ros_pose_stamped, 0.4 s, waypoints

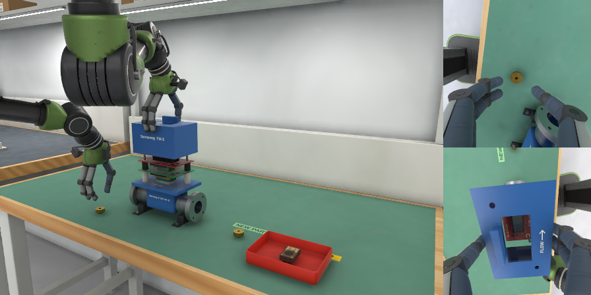R 495 -60 270, 0 0 -100, -99 13 0, 96, tips 0 -56 145, 12 58 147, -12 58 147. L 414 125 68, 0 0 -100, 100 5 0, 46, tips 0 32 145, 12 -31 146, -12 -31 146. Base. Camera -292 -606 404, 89 42 -21, 42 -91 0
right_pose: {position: {x: 0.4950, y: -0.0596, z: 0.2701}, orientation: {x: -0.660, y: 0.751, z: -0.001, w: 0.001}}
right_gripper: {position: 0.0965}
right_thumb: {thumb_x: 0.0000, thumb_y: -0.0558, thumb_z: 0.1453}
right_index: {index_x: 0.0115, index_y: 0.0577, index_z: 0.1465}
right_middle: {middle_x: -0.0115, middle_y: 0.0579, middle_z: 0.1469}
left_pose: {position: {x: 0.4138, y: 0.1252, z: 0.0678}, orientation: {x: -0.690, y: -0.723, z: 0.002, w: 0.001}}
left_gripper: {position: 0.0463}
left_thumb: {thumb_x: 0.0000, thumb_y: 0.0323, thumb_z: 0.1451}
left_index: {index_x: 0.0115, index_y: -0.0313, index_z: 0.1464}
left_middle: {middle_x: -0.0115, middle_y: -0.0309, middle_z: 0.1464}
base: {forward: 0.0000, left: 0.0000, turn_left: 0.000}

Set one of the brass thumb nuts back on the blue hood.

right_pose: {position: {x: 0.4954, y: -0.0599, z: 0.2667}, orientation: {x: -0.660, y: 0.752, z: 0.000, w: 0.002}}
right_gripper: {position: 0.0816}
right_thumb: {thumb_x: 0.0000, thumb_y: -0.0386, thumb_z: 0.1456}
right_index: {index_x: 0.0115, index_y: 0.0427, index_z: 0.1476}
right_middle: {middle_x: -0.0115, middle_y: 0.0450, middle_z: 0.1480}
left_pose: {position: {x: 0.4133, y: 0.1264, z: 0.0627}, orientation: {x: -0.690, y: -0.723, z: 0.001, w: 0.000}}
left_gripper: {position: 0.0462}
left_thumb: {thumb_x: 0.0000, thumb_y: 0.0318, thumb_z: 0.1451}
left_index: {index_x: 0.0115, index_y: -0.0314, index_z: 0.1463}
left_middle: {middle_x: -0.0115, middle_y: -0.0307, middle_z: 0.1463}
base: {forward: -0.0002, left: 0.0000, turn_left: 0.000}
